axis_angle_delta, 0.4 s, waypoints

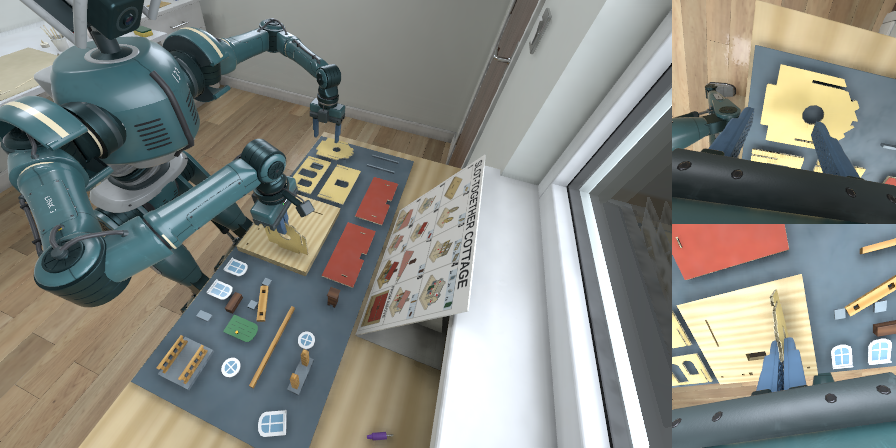R 454 -88 137, 2 12 -99, 0 -99 -12, 3. L 362 399 64, -1 -1 -100, 100 -1 -1, 69. Base. Camera 707 -468 679, -20 62 -76, 93 37 5

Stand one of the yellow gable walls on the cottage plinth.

right position: 0.0 0.9 0.0; rotation: -1.00 0.05 0.00 5.5; gripper: 0.0
left position: 0.0 0.0 0.0
base: 0.0 0.0 0.0
